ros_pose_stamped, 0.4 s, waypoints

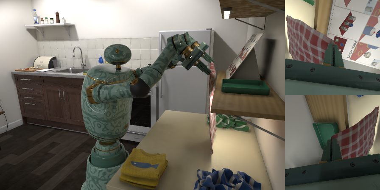R 678 -143 1224, 77 0 -64, -64 -1 -77, 2. L 680 147 1238, 78 1 -63, 63 0 78, 2. Base. Camera 739 -1175 1392, -35 90 -27, 93 36 -2
right_pose: {position: {x: 0.6776, y: -0.1431, z: 1.2237}, orientation: {x: -0.644, y: 0.636, z: -0.301, w: 0.301}}
right_gripper: {position: 0.0022}
left_pose: {position: {x: 0.6798, y: 0.1474, z: 1.2380}, orientation: {x: 0.636, y: 0.641, z: 0.307, w: 0.300}}
left_gripper: {position: 0.0024}
base: {forward: 0.0000, left: 0.0000, turn_left: 0.000}

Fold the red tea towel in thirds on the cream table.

right_pose: {position: {x: 0.6941, y: -0.1429, z: 1.2203}, orientation: {x: -0.639, y: 0.633, z: -0.308, w: 0.310}}
right_gripper: {position: 0.0023}
left_pose: {position: {x: 0.6976, y: 0.1479, z: 1.2352}, orientation: {x: 0.632, y: 0.637, z: 0.314, w: 0.309}}
left_gripper: {position: 0.0001}
